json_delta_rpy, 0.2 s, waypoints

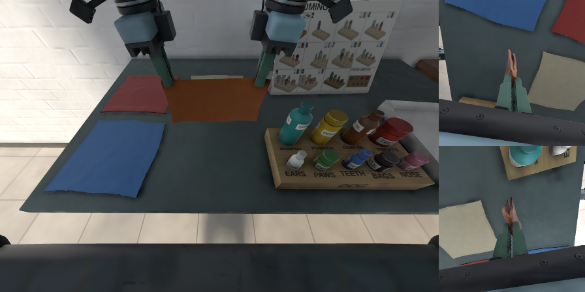R 543 -93 199, 0 10 -100, -100 3 1, 5. L 543 118 198, 0 -10 -99, 100 -2 0, 5. Base. Head 0 54. Camera 221 0 384, 58 0 -81, 0 -100 0

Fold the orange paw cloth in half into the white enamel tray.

{"right": {"position": {"x": 28.0, "y": -4.0, "z": 6.0}, "rotation": {"roll": -0.1, "pitch": 0.0, "yaw": 0.4}}, "left": {"position": {"x": 27.0, "y": -3.1, "z": 7.0}, "rotation": {"roll": 0.5, "pitch": -0.1, "yaw": 0.5}}, "base": {"forward": -0.1, "left": -0.1, "turn_left": 0.0}}
